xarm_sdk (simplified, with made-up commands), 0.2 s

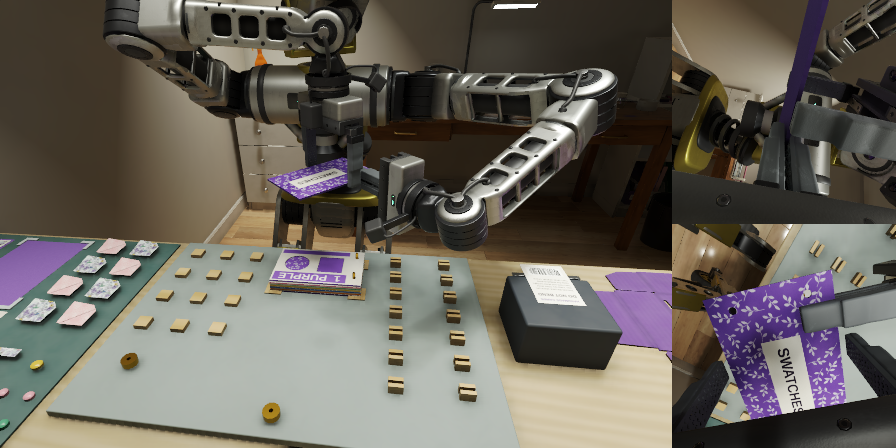R 298 65 206, 1 0 -100, 68 74 1, 110. L 297 113 196, -68 -73 0, 0 0 100, 2. Base. Camera 896 184 445, -85 -16 -49, -17 98 -2
right.set_servo_cartesian([298.2, 65.5, 206.3, 179.7, 0.1, 137.4])
right.set_gripper_position(850)
left.set_servo_cartesian([296.7, 112.6, 196.4, 90.0, 0.0, -43.0])
left.set_gripper_position(18)
base.move(0.0, 0.0, 0.0)

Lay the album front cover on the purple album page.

right.set_servo_cartesian([298.2, 65.5, 206.5, 179.7, 0.1, 137.4])
right.set_gripper_position(665)
left.set_servo_cartesian([296.7, 112.5, 196.5, 90.0, -0.1, -43.0])
left.set_gripper_position(2)
